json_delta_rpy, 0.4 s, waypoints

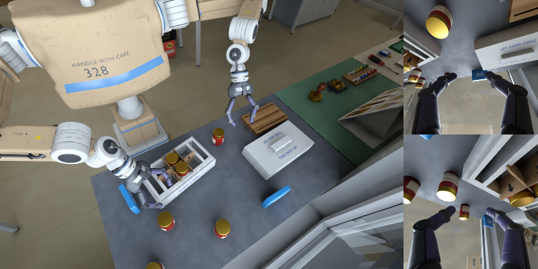R 522 -35 125, 45 40 -80, -67 75 0, 58, tips 0 -38 146, 0 37 147. L 437 332 177, 55 -15 -82, 27 96 0, 55, tips 0 36 146, 0 -35 146. Base. Camera 750 -44 741, -49 31 -82, 51 86 2

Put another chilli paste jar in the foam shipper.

{"right": {"position": {"x": 86.1, "y": -58.8, "z": -2.4}, "rotation": {"roll": 1.3, "pitch": -1.5, "yaw": -9.9}, "grip": 0.47, "thumb": {"thumb_x": 0.0, "thumb_y": -0.2, "thumb_z": 0.0}, "index": {"index_x": 0.0, "index_y": 0.6, "index_z": 0.0}}, "left": {"position": {"x": 0.0, "y": -0.1, "z": 0.0}, "thumb": {"thumb_x": 0.0, "thumb_y": 0.2, "thumb_z": 0.0}, "index": {"index_x": 0.0, "index_y": -0.3, "index_z": 0.0}}, "base": {"forward": 0.1, "left": 0.0, "turn_left": 0.0}}
